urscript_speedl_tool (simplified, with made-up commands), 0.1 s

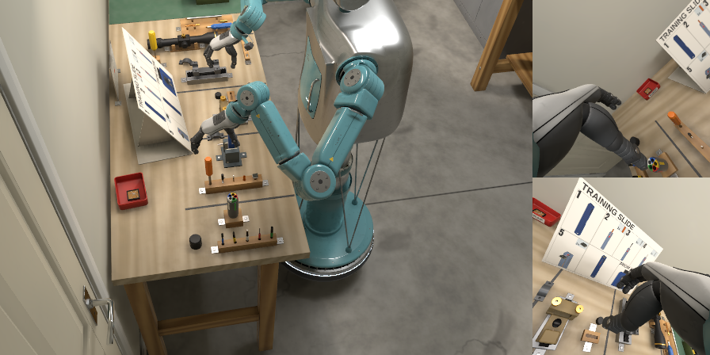R -126 1332 1554, 0 100 0, -99 0 12, 59, tips 15 10 125, 24 84 125, 6 84 125. L -117 1242 1098, 0 100 0, 99 0 16, 96, tips 15 12 123, 21 -106 124, 4 -106 125. Base. Camera 2375, 2 78 62, 100 -2 0

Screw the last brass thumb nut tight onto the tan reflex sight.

halt
